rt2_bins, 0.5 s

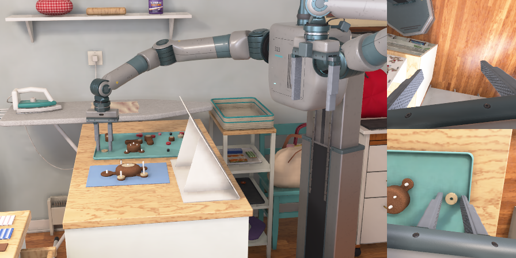R 665 -522 21, 0 0 -100, 86 -51 0, 39. L 407 455 398, 0 0 -100, 0 100 0, 128. Base. Camera 1360 1517 736, -46 -84 -29, -87 48 -1

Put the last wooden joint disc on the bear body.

0 129 129 128 128 128 128 176 128 128 128 128 128 128 0 128 128 128
